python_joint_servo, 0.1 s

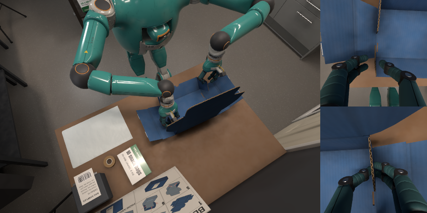R joints 105 56 -83 101 -109 71 -17, 583 -127 28, 34 0 -94, 0 -100 0, 0, tips 0 -7 145, 12 7 145, -12 7 147. L joints 107 62 -70 115 -91 89 -14, 477 128 104, 13 0 -99, -1 -100 0, 24, tips 0 21 146, 12 -20 146, -12 -20 146. Torso joints 400. Base. Camera 783 -288 808, -36 18 -92, 42 91 1
right.servo_j([1.838, 0.983, -1.452, 1.762, -1.906, 1.245, -0.296])
right.gripper.move(0.000)
right.move_thumb(0.000, -0.007, 0.145)
right.move_index(0.012, 0.007, 0.145)
right.move_middle(-0.012, 0.007, 0.147)
left.servo_j([1.864, 1.088, -1.227, 2.009, -1.596, 1.549, -0.237])
left.gripper.move(0.024)
left.move_thumb(0.000, 0.021, 0.146)
left.move_index(0.012, -0.020, 0.146)
left.move_middle(-0.012, -0.020, 0.146)
torso.move(0.400)
base.move(0.000, 0.000, 0.000)

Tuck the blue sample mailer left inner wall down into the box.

right.servo_j([1.827, 0.977, -1.460, 1.751, -1.906, 1.239, -0.301])
right.move_thumb(0.000, 0.006, 0.139)
right.move_index(0.012, -0.002, 0.142)
right.move_middle(-0.012, -0.006, 0.141)
left.servo_j([1.815, 1.074, -1.251, 2.015, -1.657, 1.511, -0.227])
left.gripper.move(0.016)
left.move_thumb(0.000, 0.016, 0.145)
left.move_index(0.012, -0.016, 0.146)
left.move_middle(-0.012, -0.015, 0.146)
